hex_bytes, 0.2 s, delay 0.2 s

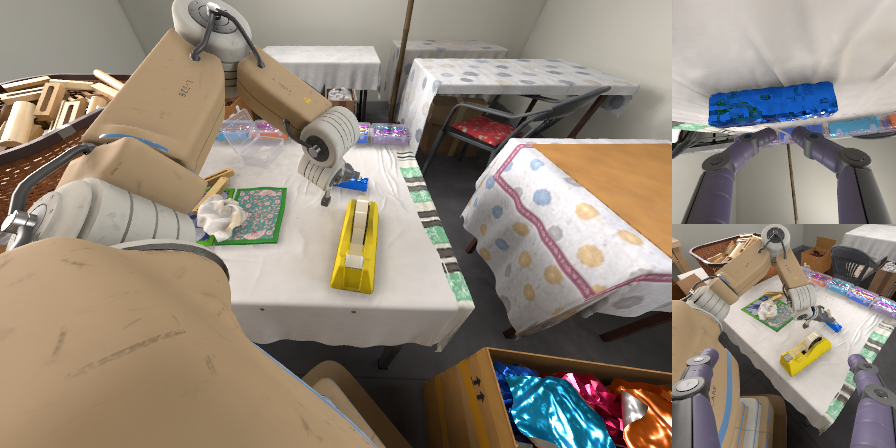R 160 33 90, -61 51 61, 74 8 67, 126, tips 0 -74 146, 0 74 147. L 19 364 545, 20 57 80, -95 -7 29, 14, tips 0 16 146, 0 -15 147. Camera 419, 0 73 68, 100 0 0

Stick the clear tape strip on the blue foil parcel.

800800800800800800000800800800800800800800800800800800800E1080080F800800800800
